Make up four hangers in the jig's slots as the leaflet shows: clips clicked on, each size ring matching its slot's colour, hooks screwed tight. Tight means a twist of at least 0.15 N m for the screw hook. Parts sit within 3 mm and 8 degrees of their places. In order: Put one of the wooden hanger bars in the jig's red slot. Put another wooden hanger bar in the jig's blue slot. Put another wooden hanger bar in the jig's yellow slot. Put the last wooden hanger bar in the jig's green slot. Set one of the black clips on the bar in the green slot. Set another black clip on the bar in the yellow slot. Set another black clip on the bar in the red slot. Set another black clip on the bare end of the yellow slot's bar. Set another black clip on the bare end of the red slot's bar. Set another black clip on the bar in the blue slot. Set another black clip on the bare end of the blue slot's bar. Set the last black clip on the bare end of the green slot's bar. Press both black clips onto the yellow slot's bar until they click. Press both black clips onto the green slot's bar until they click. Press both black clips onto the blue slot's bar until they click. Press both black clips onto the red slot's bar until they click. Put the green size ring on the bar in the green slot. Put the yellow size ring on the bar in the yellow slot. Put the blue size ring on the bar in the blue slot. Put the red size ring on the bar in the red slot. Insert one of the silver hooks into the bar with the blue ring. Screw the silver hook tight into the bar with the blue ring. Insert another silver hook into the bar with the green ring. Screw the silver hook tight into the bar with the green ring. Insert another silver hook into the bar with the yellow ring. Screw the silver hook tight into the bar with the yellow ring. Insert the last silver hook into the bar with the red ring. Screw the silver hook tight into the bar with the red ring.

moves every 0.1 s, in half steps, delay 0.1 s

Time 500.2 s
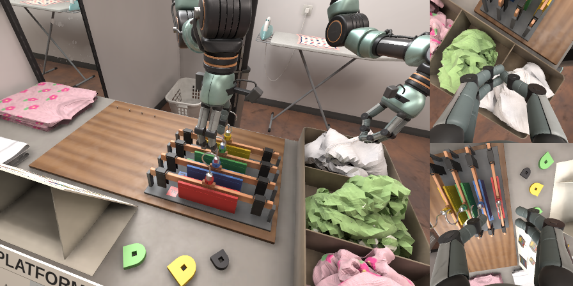C540 R505573345502599489460491409055t500463645i512536647m488535647e486543424 L607588368459591490477500597000t500510644i512493646m488494646e610542451

R502416494467500493500 Lt500523501m500477500
R500426498471500494500 Li500484500m500483500
R500446502480500496500
R500464502488500497500 Lt500503500
R500482502
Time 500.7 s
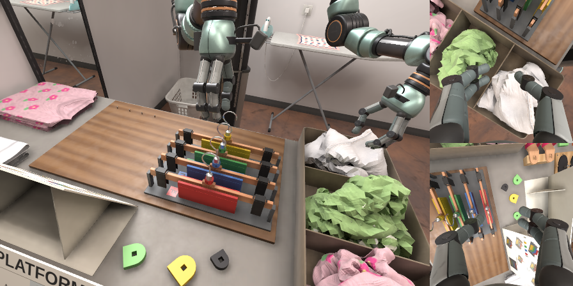C540 R505557344507594468459473413059t500461645i512538647m488538647e486545427 L607588368459591490477501597044t500532645i512471647m488471647e610542451

hold
hold
Lt500499500
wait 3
L496498502
hold
hold
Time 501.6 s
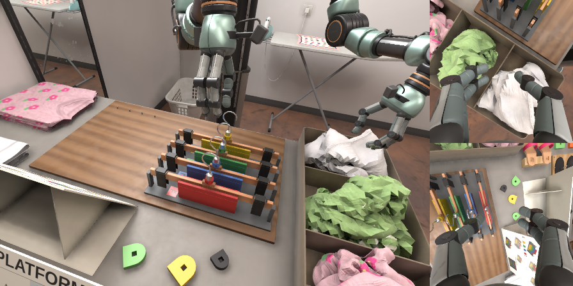C540 R505555343507594467459473413060t500461645i512538647m488538647e486545427 L607588368459591490477501597045t500532645i512470647m488470647e609542451

hold
hold
hold
hold
hold
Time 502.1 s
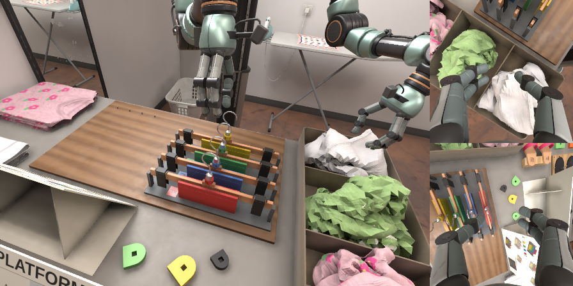C540 R505555343507594467459473413060t500461645i512538647m488538647e486545427 L606588368459591490477501597045t500532645i512470647m488470647e609542451

hold
hold
hold
hold
hold
